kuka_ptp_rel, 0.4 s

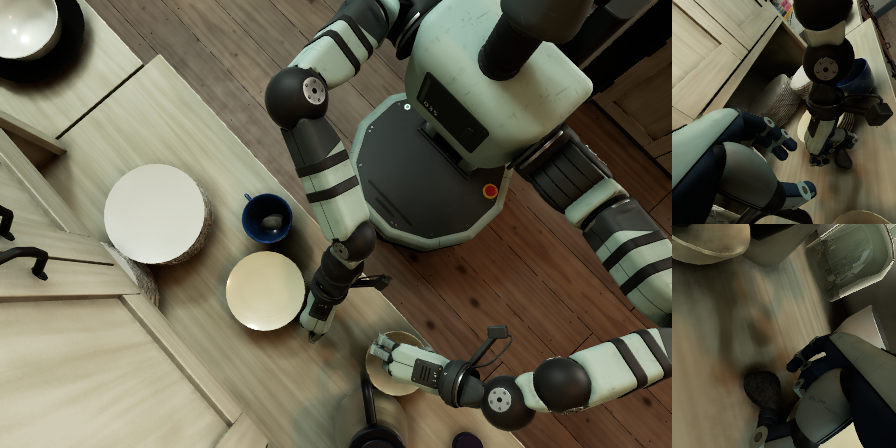R joints 117 -7 64 83 54 7 -26, 536 100 24, 7 -11 -99, 90 44 1, 28, tips 13 12 90, 13 67 92, 5 36 62, -8 34 56. L joints 151 65 49 107 39 -38 -78, 470 219 199, 8 -27 -96, -55 79 -27, 32, tips 12 -17 105, 20 -61 105, 6 -62 105, -8 -34 55. Torso joints 577. Camera 475 94 1048, -8 -10 -99, -73 68 -1

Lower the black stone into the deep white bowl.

R: PTP_REL {A1 -1.45, A2 -1.14, A3 -1.17, A4 -0.75, A5 0.32, A6 1.48, A7 1.82}
L: GRIP(31.4)
